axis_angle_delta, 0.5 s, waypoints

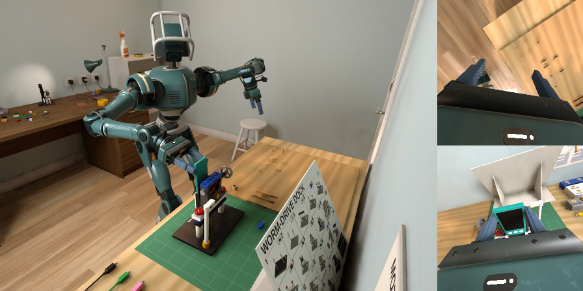R 689 -370 224, 92 26 -28, 27 -96 -1, 59. L 423 254 221, 17 29 -94, 86 -50 0, 100. Base. Camera 1258 -836 637, -65 63 -42, 69 72 3

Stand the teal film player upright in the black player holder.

right position: 0.0 0.0 -2.7; rotation: -0.71 -0.70 0.08 0.1; gripper: 5.7
left position: 0.0 0.0 0.0
base: 0.0 0.0 0.0
